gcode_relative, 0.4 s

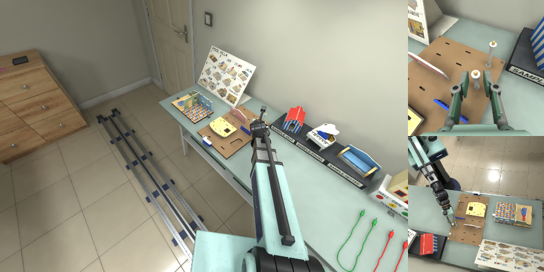R 787 -50 61, 80 -18 -57, -22 -98 0, 28. Base. Camera 31 180 789, 64 8 -77, 13 -99 0

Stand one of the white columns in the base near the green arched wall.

G91 G1 X0.0 Y0.0 Z0.0 A0.0 B0.0 C0.0 S0.0
